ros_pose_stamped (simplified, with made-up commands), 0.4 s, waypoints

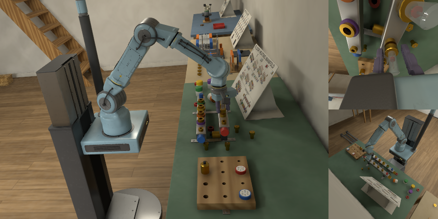R 575 -104 961, -1 1 -100, 89 45 -1, 37. Base. Camera 538 -1337 1591, -15 89 -44, 99 11 -11
pose: {position: {x: 0.5748, y: -0.1038, z: 0.9610}, orientation: {x: -0.524, y: -0.852, z: -0.001, w: 0.007}}
gripper: {position: 0.0365}
base: {forward: 0.0000, left: 0.0000, turn_left: 0.000}

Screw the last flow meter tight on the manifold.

pose: {position: {x: 0.5799, y: -0.1063, z: 0.9617}, orientation: {x: -0.360, y: -0.933, z: -0.003, w: 0.003}}
gripper: {position: 0.0000}
